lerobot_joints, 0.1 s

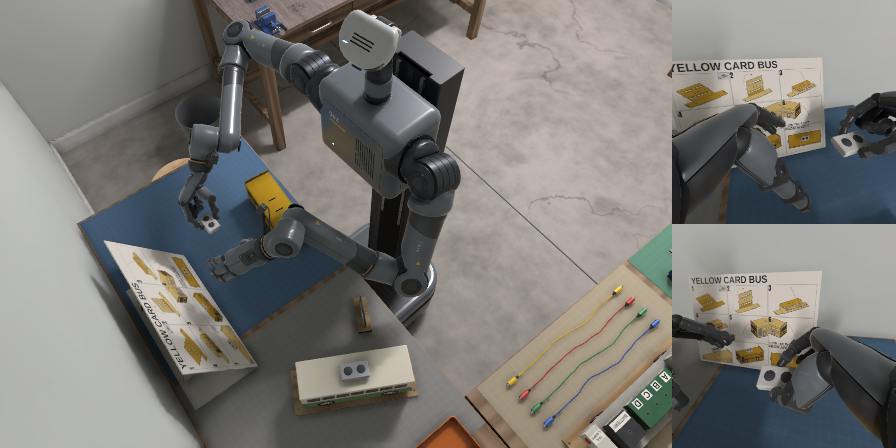R joints 4 82 -23 136 52 -38 85, 499 -183 185, 2 63 -77, 98 -15 -11, 17, tips 17 23 123, 25 68 124, 6 45 63, -14 43 57. L joints 19 20 -38 124 19 -74 68, 510 -49 191, -3 -61 -79, -100 3 1, 96, tips 17 13 122, 29 -106 123, 6 -107 125, -18 -107 121. Torso joints 697. Base. Camera 706 633 1430, -32 -40 -86, -76 65 -2
{"right_j1.pos": 3.6, "right_j2.pos": 82.5, "right_j3.pos": -22.7, "right_j4.pos": 136.2, "right_j5.pos": 51.9, "right_j6.pos": -38.0, "right_j7.pos": 84.9, "right_grip.pos": 18, "right_thumb_x.pos": 16.6, "right_thumb_y.pos": 23.2, "right_thumb_z.pos": 123.2, "right_index_x.pos": 25.5, "right_index_y.pos": 68.4, "right_index_z.pos": 124.5, "right_middle_x.pos": 5.6, "right_middle_y.pos": 45.0, "right_middle_z.pos": 63.3, "right_ring_x.pos": -13.6, "right_ring_y.pos": 43.1, "right_ring_z.pos": 56.6, "left_j1.pos": 18.9, "left_j2.pos": 19.9, "left_j3.pos": -37.9, "left_j4.pos": 124.4, "left_j5.pos": 18.8, "left_j6.pos": -73.7, "left_j7.pos": 67.9, "left_grip.pos": 100, "left_thumb_x.pos": 16.7, "left_thumb_y.pos": 13.1, "left_thumb_z.pos": 121.8, "left_index_x.pos": 29.1, "left_index_y.pos": -106.1, "left_index_z.pos": 123.4, "left_middle_x.pos": 5.6, "left_middle_y.pos": -106.9, "left_middle_z.pos": 124.6, "left_ring_x.pos": -18.0, "left_ring_y.pos": -107.0, "left_ring_z.pos": 120.9, "t1.pos": 697.1, "forward.pos": 0.0, "left.pos": 0.0, "turn_left.pos": 0.0}

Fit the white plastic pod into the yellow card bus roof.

{"right_j1.pos": 2.1, "right_j2.pos": 83.4, "right_j3.pos": -21.5, "right_j4.pos": 137.1, "right_j5.pos": 51.4, "right_j6.pos": -37.4, "right_j7.pos": 85.5, "right_grip.pos": 2, "right_thumb_x.pos": 22.0, "right_thumb_y.pos": 48.7, "right_thumb_z.pos": 115.9, "right_index_x.pos": 23.5, "right_index_y.pos": 44.3, "right_index_z.pos": 115.4, "right_middle_x.pos": 5.6, "right_middle_y.pos": 44.5, "right_middle_z.pos": 63.9, "right_ring_x.pos": -13.5, "right_ring_y.pos": 43.2, "right_ring_z.pos": 56.6, "left_j1.pos": 18.6, "left_j2.pos": 20.0, "left_j3.pos": -38.2, "left_j4.pos": 125.3, "left_j5.pos": 18.2, "left_j6.pos": -74.0, "left_j7.pos": 68.2, "left_grip.pos": 100, "left_thumb_x.pos": 17.4, "left_thumb_y.pos": 12.4, "left_thumb_z.pos": 121.9, "left_index_x.pos": 29.2, "left_index_y.pos": -106.7, "left_index_z.pos": 122.8, "left_middle_x.pos": 5.6, "left_middle_y.pos": -106.9, "left_middle_z.pos": 124.6, "left_ring_x.pos": -17.6, "left_ring_y.pos": -106.7, "left_ring_z.pos": 120.8, "t1.pos": 697.0, "forward.pos": -9.4, "left.pos": 0.0, "turn_left.pos": -0.1}
